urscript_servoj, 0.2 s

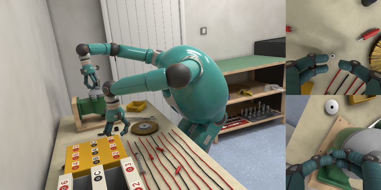R joints 130 47 -83 71 114 -93 -73, 573 -63 985, -7 10 -99, -59 80 12, 1, tips 0 -10 129, 12 5 130, -12 11 131. L joints 101 84 -77 106 -85 80 -111, 501 308 830, 0 0 -100, -91 -40 0, 18, tips 0 18 129, 12 -17 131, -12 -17 131. Torso joints 377. Base. Camera 577 1176 1282, -23 -93 -29, -96 27 -12
servoj([2.2736, 0.8208, -1.4440, 1.2404, 1.9827, -1.6219, -1.2766]) # right
rq_move(252) # right
set_thumb([0.000, -0.010, 0.129]) # right
set_index([0.012, 0.005, 0.130]) # right
set_middle([-0.012, 0.011, 0.131]) # right
servoj([1.7702, 1.4660, -1.3410, 1.8517, -1.4785, 1.4018, -1.9313]) # left
rq_move(219) # left
set_thumb([0.000, 0.018, 0.129]) # left
set_index([0.012, -0.017, 0.131]) # left
set_middle([-0.012, -0.017, 0.131]) # left
set_torso([0.377])
set_base([0.000, 0.000, 0.0000])

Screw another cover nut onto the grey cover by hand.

servoj([2.2890, 0.8171, -1.4743, 1.2448, 1.9985, -1.6049, -0.7914]) # right
rq_move(255) # right
set_thumb([0.000, -0.005, 0.127]) # right
set_index([0.012, 0.004, 0.129]) # right
set_middle([-0.012, 0.006, 0.128]) # right
servoj([1.7711, 1.4656, -1.3407, 1.8505, -1.4781, 1.4028, -1.9320]) # left
